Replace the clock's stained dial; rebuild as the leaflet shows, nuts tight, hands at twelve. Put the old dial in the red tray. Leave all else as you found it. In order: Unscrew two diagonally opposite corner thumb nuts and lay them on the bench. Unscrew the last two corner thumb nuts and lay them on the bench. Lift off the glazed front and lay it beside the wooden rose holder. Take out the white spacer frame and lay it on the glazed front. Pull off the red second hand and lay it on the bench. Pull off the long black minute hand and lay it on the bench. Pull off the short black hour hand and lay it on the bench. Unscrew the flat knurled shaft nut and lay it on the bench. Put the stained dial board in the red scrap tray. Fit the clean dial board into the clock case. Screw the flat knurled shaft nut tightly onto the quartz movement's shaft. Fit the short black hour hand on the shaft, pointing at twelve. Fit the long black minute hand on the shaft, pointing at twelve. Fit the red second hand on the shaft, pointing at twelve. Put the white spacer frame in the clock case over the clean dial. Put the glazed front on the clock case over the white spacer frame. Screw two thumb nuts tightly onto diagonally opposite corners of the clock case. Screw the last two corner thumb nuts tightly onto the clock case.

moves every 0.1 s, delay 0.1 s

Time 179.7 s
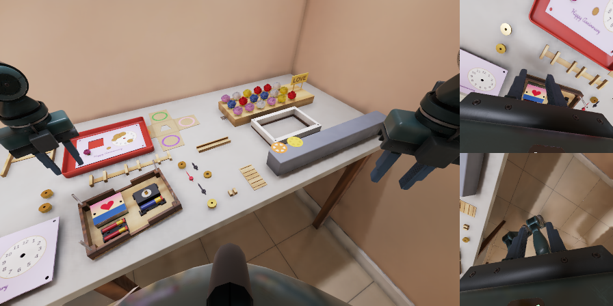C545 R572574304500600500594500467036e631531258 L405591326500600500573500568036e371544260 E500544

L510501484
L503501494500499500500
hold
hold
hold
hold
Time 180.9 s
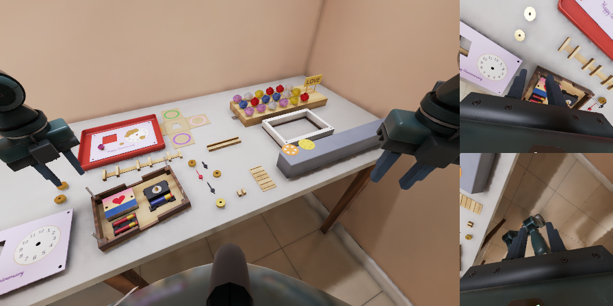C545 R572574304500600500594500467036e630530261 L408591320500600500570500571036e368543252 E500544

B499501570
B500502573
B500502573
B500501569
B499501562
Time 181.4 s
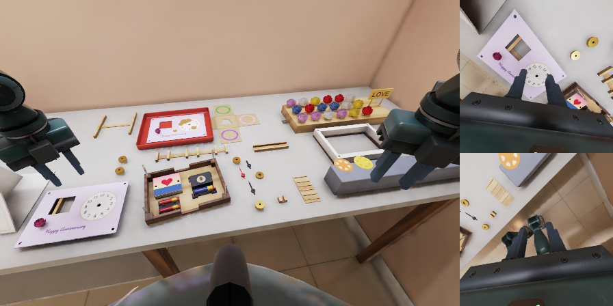C545 R572574304500600500594500467036e631530258 L408591320500600500570500571036e369543255 E500544

B500501551
B500501539
B500500525
hold
hold
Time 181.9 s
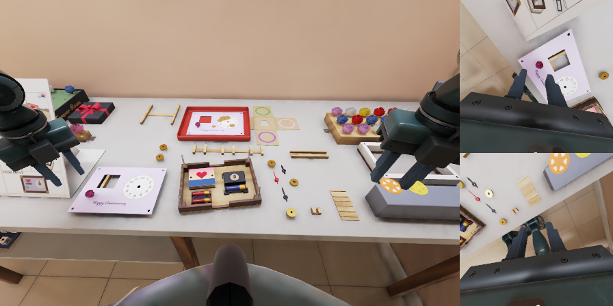C545 R572574304500600500594500467036e631530259 L408591320500600500570500571036e369543255 E500544

hold
hold
hold
L502511501
L504522502
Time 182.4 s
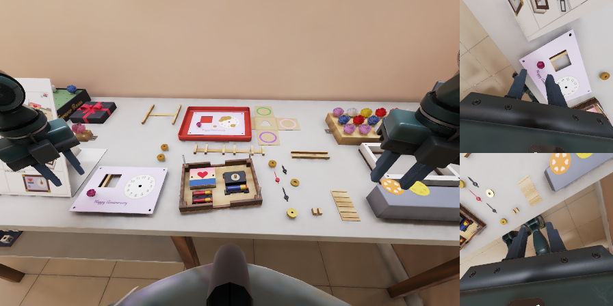C545 R572574304500600500594500467036e631530258 L408591320500600500570500571036e369544256 E500544

L505527502500501500500
L504527503
L503527502
L502527501
L501522500
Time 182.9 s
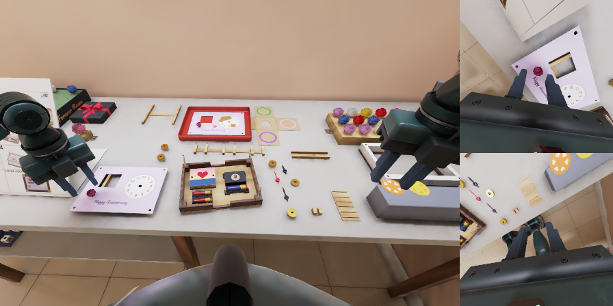C545 R572574304500600500594500467036e631531258 L411606321500600500570500571036e370547257 E500544

L501515500
L500507500
hold
hold
L500500500500500500494
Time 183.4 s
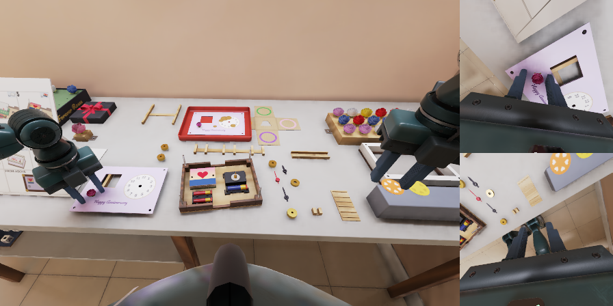C545 R572574304500600500594500467036e631530258 L411611322500600500571500571036e370548258 E500544

hold
L500500500500500500494
hold
L500500500500500500494
hold
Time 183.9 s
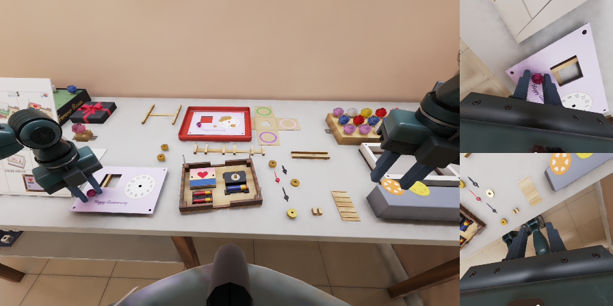C545 R572574304500600500594500467036e631531258 L411611322500600500571500571021e370548258 E500544

L500500500500500500494
hold
hold
hold
L500487500
L501473500
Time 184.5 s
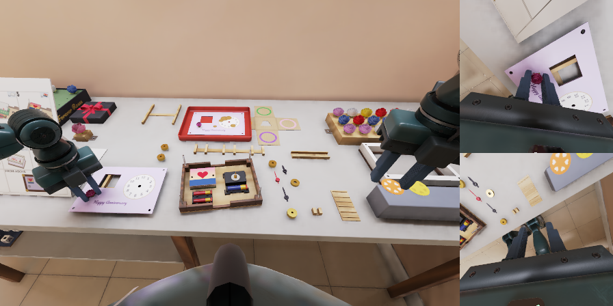C545 R572574304500600500594500467036e631530258 L411610321500600500571500571020e370548257 E500544

L504460501
L510457501
L527470503500498500500
L544487504500497500500e513499530
L554497504499497500500e518501537
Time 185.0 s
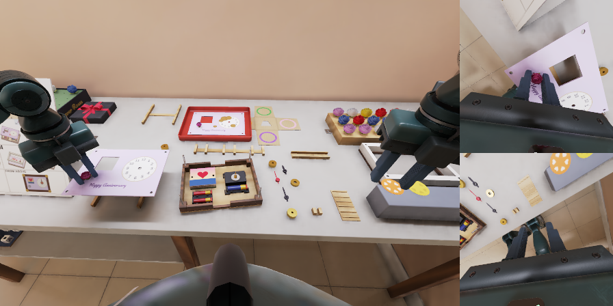C544 R572574304500600500594500467036e631531259 L419594322500600500569500572020e371546261 E500544

L555499504500496499500
L554500504500496499500
L554500505500496499500
L555500505500496499500
L555500504501497500500
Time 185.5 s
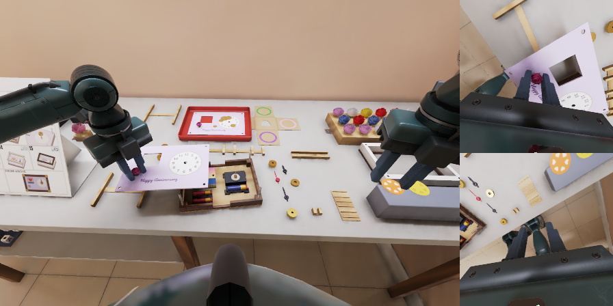C545 R572574304500600500594500467036e631530258 L448593324499600500564501577020e383548281 E500544

L553500504501497500500e537499533
L551501504500497499500
L543502503500497499500
L532503502
L517502502500499500500
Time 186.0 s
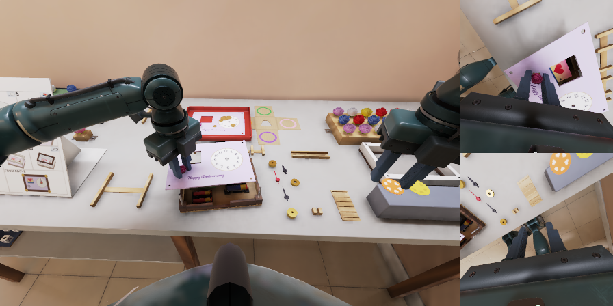C545 R572574304500600500594500467036e630530258 L475594326499600500560501580020e405549300 E500544

hold
L500500500
L499500499501500499500
L500500500
hold
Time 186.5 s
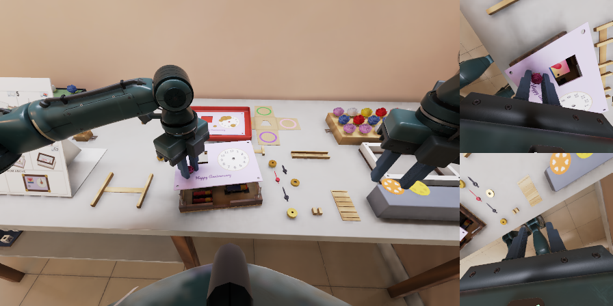C545 R572574304500600500594500467036e631530258 L476594327499600501559500581020e406549300 E500544

L500500499
L502503494
L504505490
L503506491
L501506496499500500500
L500505499
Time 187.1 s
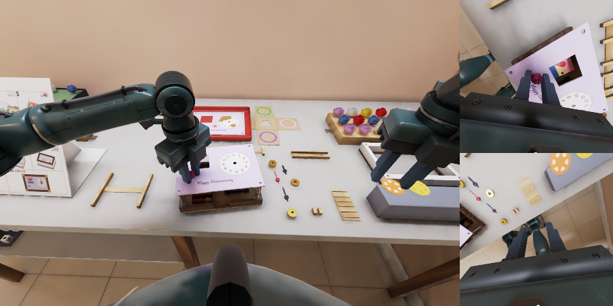C545 R572574304500600500594500467036e630530258 L477596323499600500559500581020e406551300 E500544

L500505500500500500500
hold
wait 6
L500501499
L500501498
L501501499
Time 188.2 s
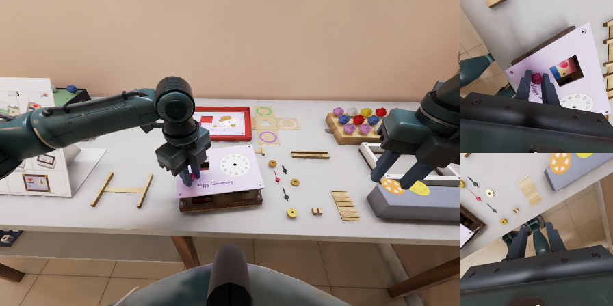C545 R572574304500600500594500467036e631530259 L477597323499600501559500581020e406551300 E500544

L501501501
L500501501
L498501500
L499501499
L501501499
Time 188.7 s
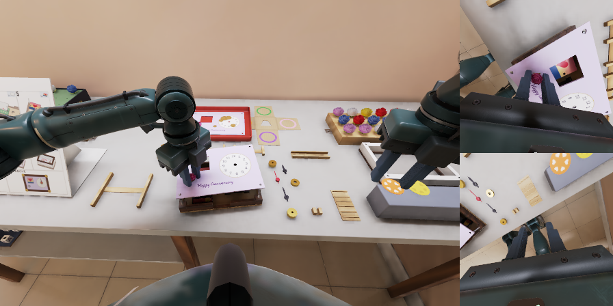C545 R572574304500600500594500467036e630530258 L477597323499600500559500581020e406551300 E500544

hold
L500501500
L500503500
L500505500
hold
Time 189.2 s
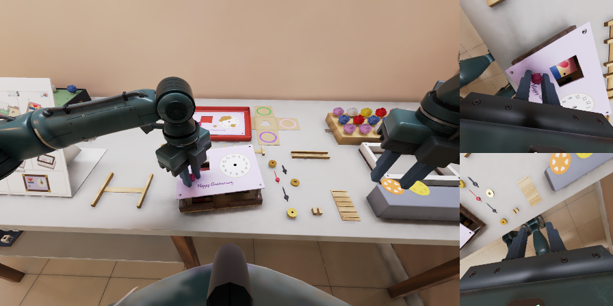C544 R572574305500600500594500467036e631530259 L477597323499600501559500581020e406551300 E500544

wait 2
L499503500
L498502500
L498501501
L498501502499501501500
L498502499
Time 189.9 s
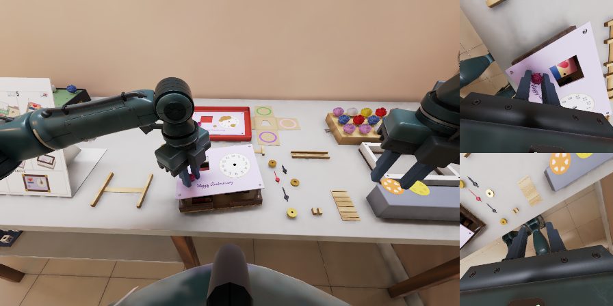C544 R572574304500600500594500467036e631530259 L477597323500600501560500580020e405551300 E500544

L499502496
L501502498
L503502501
L500502502
L496502500
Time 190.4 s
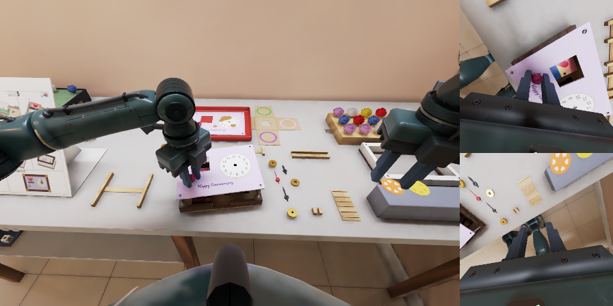C545 R572574304500600500594500467036e630530258 L477598323500600500560500580020e406552300 E500544

L498500498
L503500497
L503500499
L500500501
L499501502
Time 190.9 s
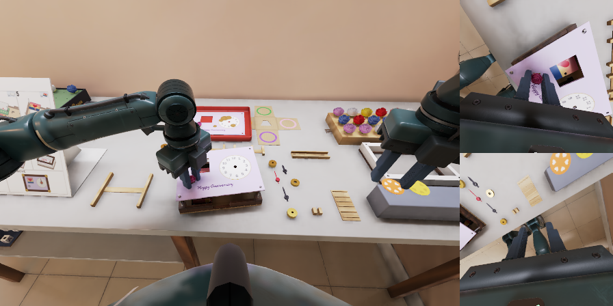C545 R572574304500600500594500467036e630530258 L477598322499600500560501580020e406552300 E500544

L499503501
hold
hold
hold
L500495501
L500490501
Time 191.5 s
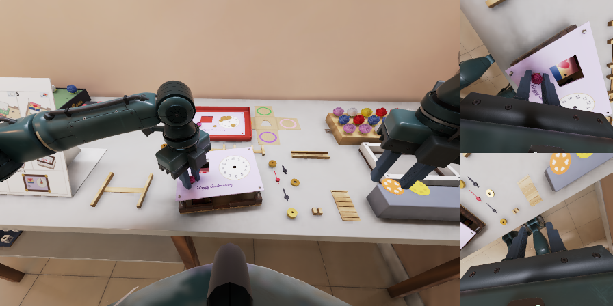C545 R572574304500600500594500467036e631530258 L477599323499600500560501580020e406552299 E500544

L501492500
hold
L500499500
hold
hold
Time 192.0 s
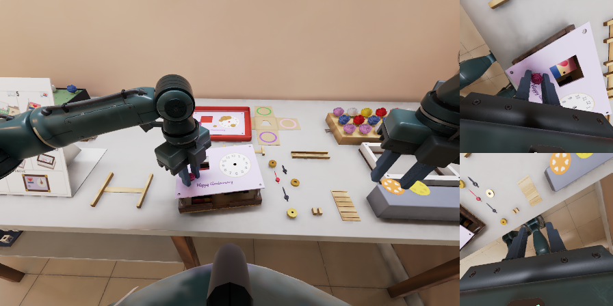C545 R572574304500600500594500467036e631530258 L477596323499600500560501580020e406551300 E500544

L500494503
L500489506
L499493510500499500500
L499500512
L500503508
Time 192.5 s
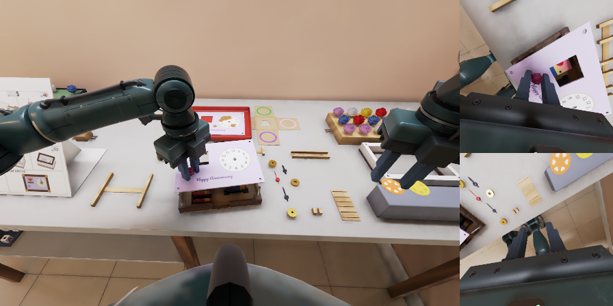C545 R572574304500600500594500467036e630530258 L477593325499600500559501581020e407550300 E500544

hold
L500500500
hold
L500500499
L501501494498500500500
L500503489497500501500e500498500
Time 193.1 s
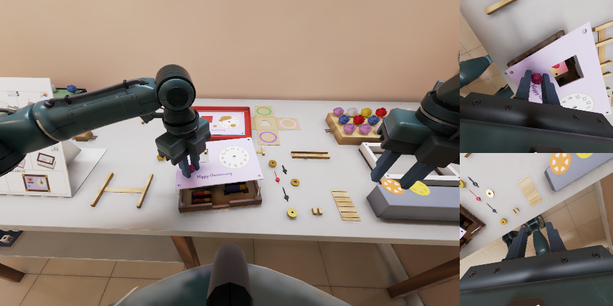C545 R572574304500600500594500467036e631530258 L477594327499600500559501581020e407550301 E500544

L500504489497500502500
L500504492
L501505496499500500500
L500505499
L500504500
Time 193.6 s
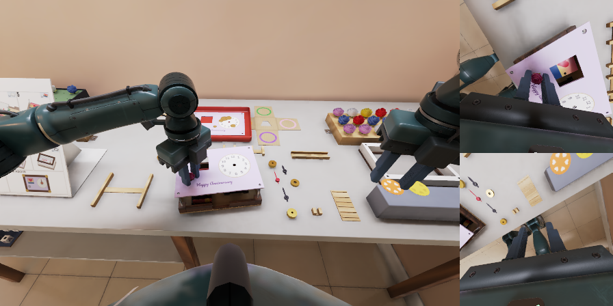C545 R572574304500600500594500467036e631531258 L477596323497600496559505581020e407550301 E500544

L500504500
hold
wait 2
L499501499
L498501499
L498501500
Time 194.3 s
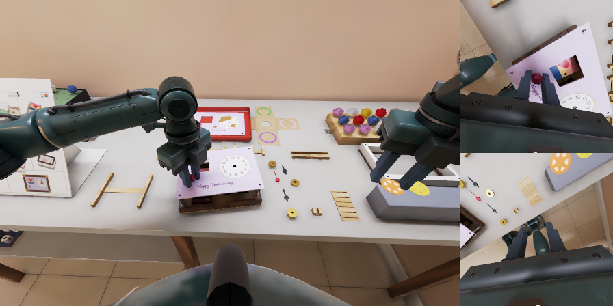C545 R572574304500600500594500467036e631531258 L477598323498600497559504581020e407551300 E500544

hold
L499500499
L501500498
L501500500
L501500502
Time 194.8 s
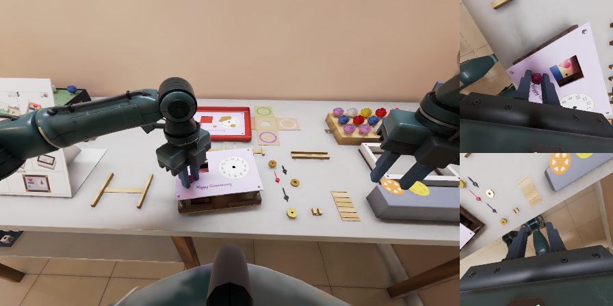C545 R572574304500600500594500467036e631531258 L477598322497600496559505581020e407551300 E500544

L499499501
L499499499
L500499499
L502500500
hold
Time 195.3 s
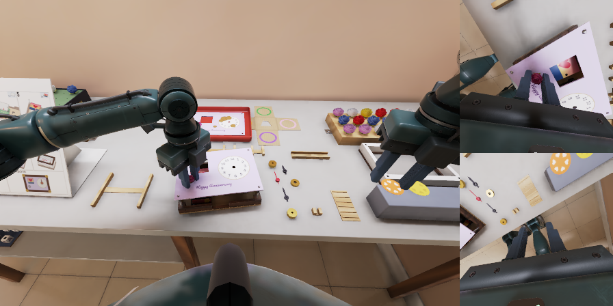C545 R572574304500600500594500467036e631531258 L477598322497600496559505581020e407551300 E500544

L500500500
L499502500
L499503500
L500503500
L500501500
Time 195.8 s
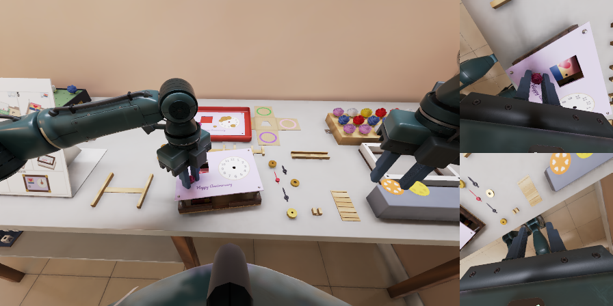C545 R572574304500600500594500467036e631531258 L477599323497600496559505581020e407552300 E500544

hold
hold
L500506500
L500512500
L500514500
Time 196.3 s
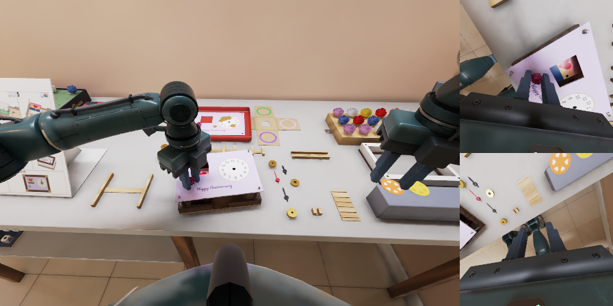C545 R572574304500600500594500467036e631531258 L477601322497600496559505581020e407552300 E500544

L500512500
L500509500
L500507500
hold
hold
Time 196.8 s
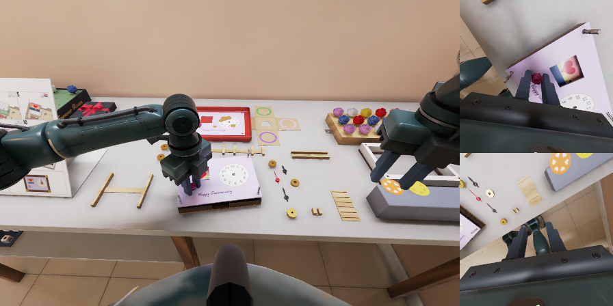C545 R572574304500600500594500467036e631531258 L477606322497600496559505581020e407555299 E500544

hold
L500502500
L500504500
L500505500
L500505500
hold
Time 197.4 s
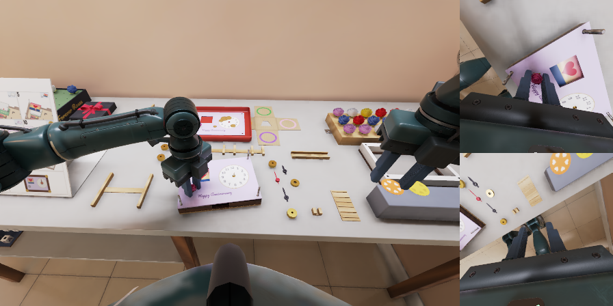C545 R572574304500600500594500467036e631531258 L477608322497600496559505581020e407556299 E500544

hold
L500501500
L500501500500500500516
hold
hold
hold
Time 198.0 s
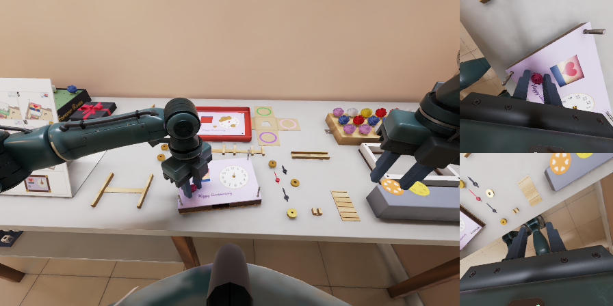C545 R572574304500600500594500467036e631531259 L477608323497600496559505581029e407556299 E500544

R499501502500499500500 L500498501
R492506510500493500500 L500486501
R484511520500486500500 L500473500
R476516529500480500500 L500466500
R471520534500475500503 L500467500
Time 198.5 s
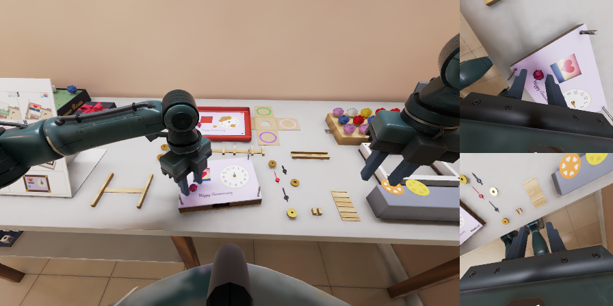C545 R568577309500600500597500477036e628530264 L477602323497600496559505581036e407554300 E500544

R468523538500473500500 L500479500e500487502
R467523539501472500500 L500493500
R467524539501472500500
R470527536501474500503e468505535
R479536526501482500500
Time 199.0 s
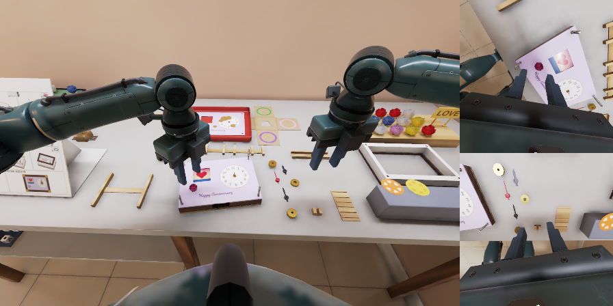C545 R550590330500600499595500530042e611531290 L477593322497600496559505581036e407549301 E500544

R489544514501490500500
R496543506
R500534502
R501519500
hold
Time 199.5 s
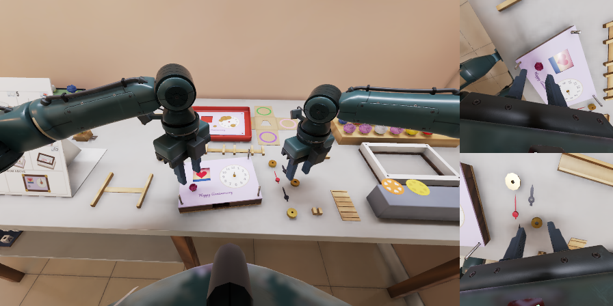C545 R545609335500600500591500542042e606538294 L477593322497600496559505581036e407549301 E500544

R500500500
hold
R500501500500500500496
R500507500
R500514499500500500497
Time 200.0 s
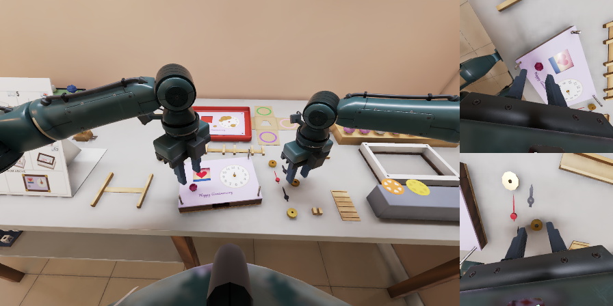C545 R545611335500600500591500542038e607539294 L477593323497600496559505581036e407549301 E500544

R500515499
R501511500
R500505500
hold
hold
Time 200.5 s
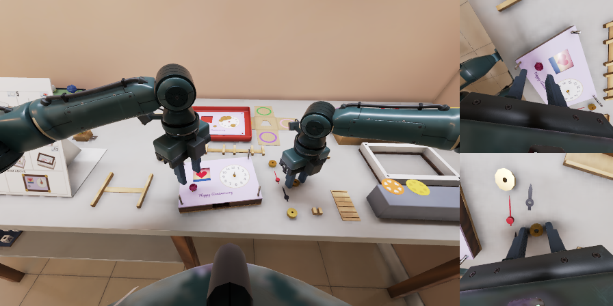C545 R545616335500600500591500542035e606542294 L477593322497600496559505581036e407549301 E500544

R500500500499500500465
hold
hold
hold
hold
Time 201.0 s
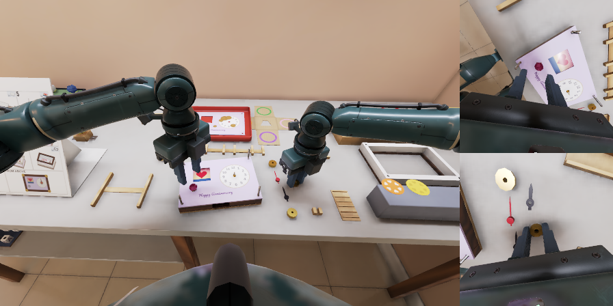C545 R545616335500600499591500542022e606542294 L477593322497600496559505581036e407549301 E500544

hold
hold
hold
R501500500
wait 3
R500486500e502490498 L498493502502511502500e499500500
R500470500 L497487505505524505495e503484503
R497456500500499500500 L496489506508533506500e501480502
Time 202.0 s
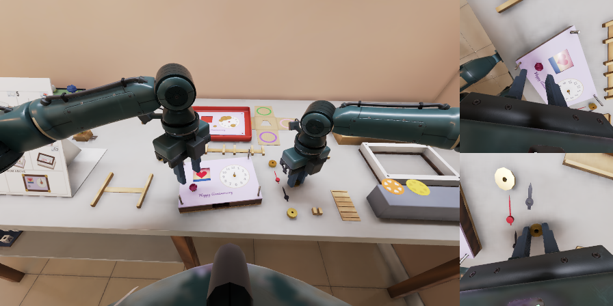C545 R546612335500600500591500542022e607538294 L476591323495600499567504574036e408546301 E500544

R491453499500497500500 L495495508510538506494e494486498
R473465499500491500500 L494499509511541504496e491494495
R455481498500485500500 L496499509512542503494e485495492
R446493498500482500500 L497500509512542501495
R444497498500482500500 L498498508512542499494
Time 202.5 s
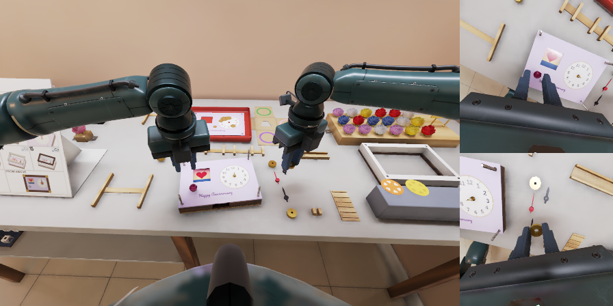C545 R535596334500600500585500553022e600532298 L474589327493598521598503519024e404542299 E500544

R444500498500482500500 L499499507512542498500
R447503498500482500500e456501518 L499499506512542496500
R460511498500487501500e466502512 L500500506511542494500
R475518499501492501500e479508507 L500500504510542492500
R489514500 L501502503508541491500
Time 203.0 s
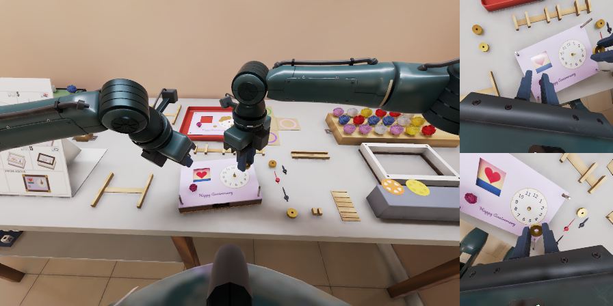C545 R508597333500600499564500577022e578532308 L474589331523590536583501445018e389545288 E500544

R497506500500499500500 L501503502507540491500
L500507500505539491500
R501500500 L499511499504538490500
L500518499503528492500
L500525500501514496500
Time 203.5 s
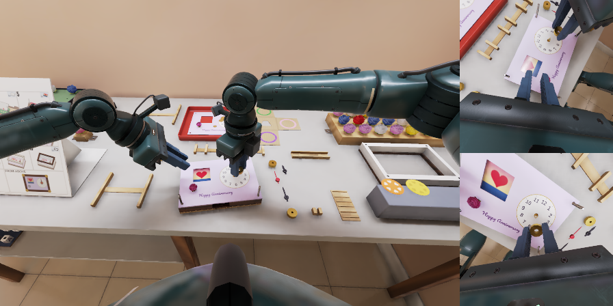C545 R505600332500600500561500579022e576535309 L474592331562578512520499402018e381552277 E500544

L500522499500505499500
hold
L500502500
hold
hold
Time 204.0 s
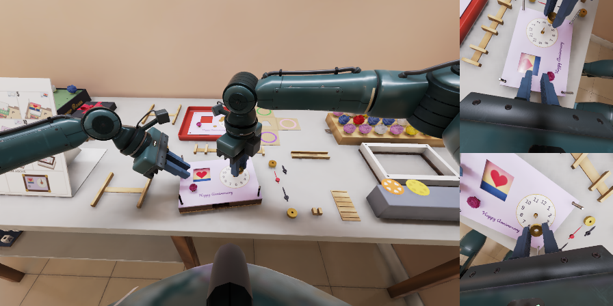C545 R505600332500600500562500579022e576535309 L474599331564576508513499401018e381555277 E500544

R498502503 L501504500
R494505506 L503511501501501500500
R493509507 L503515501
R494512506 L501516501e502502502
R497512503 L500513501
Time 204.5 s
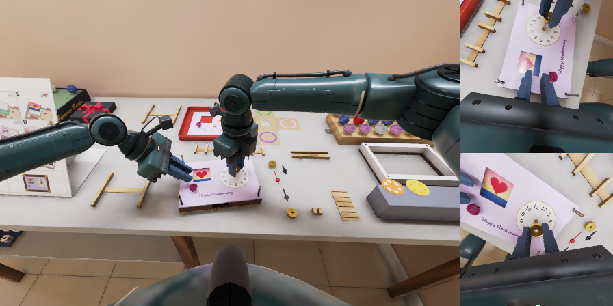C545 R503603335500600500562500579022e573536309 L475604332564576508512500401018e382557278 E500544

R499510501 L500510500
R500507501 L500506499
R500506500 L500505499499500501500
R500504500
hold
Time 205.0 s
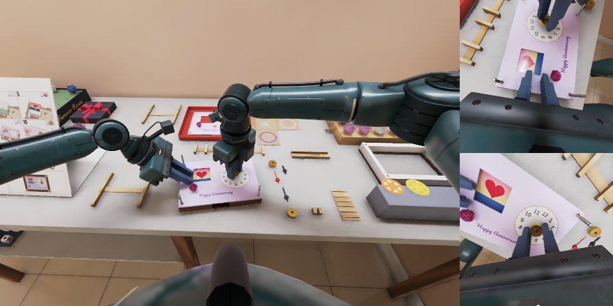C544 R502607335500600500562500579022e572539310 L475606332564576508512500401017e382557278 E500544

hold
R500502500499507500500
R500502500499515500500
R500502500500518500500
R499500501500518500500e499497500
R500499500500517500500
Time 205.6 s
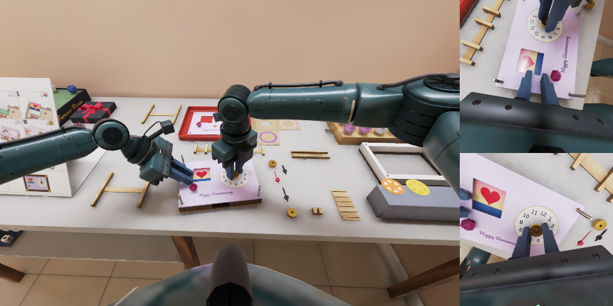C544 R502608335500600500576500565022e572539310 L475606332564576508512500401017e382557278 E500544

R500499500500517500500
R501500501500517500500
R500500501500518500500
R500500501500518500500
R499500500500517500500
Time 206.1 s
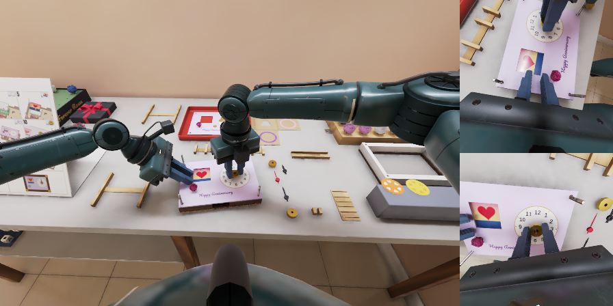C544 R502607335500600499592500540022e572539310 L475606332564576508512500401017e382557278 E500544

R500501500500517500500e499496500
R500501500500516500500
R500500500500510500500
hold
hold
